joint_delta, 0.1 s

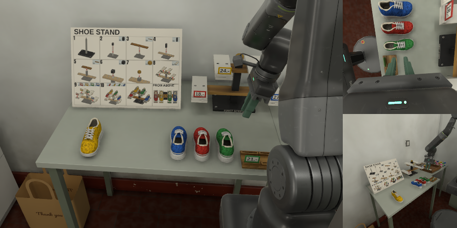R joints -7 28 107 22 44 -98, 427 43 152, 1 26 -97, 100 -1 1, 21. Torso joints 453. Base. Camera -324 223 687, 80 5 -60, 6 -100 0

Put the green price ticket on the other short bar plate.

R518508564534442439500 B500500500
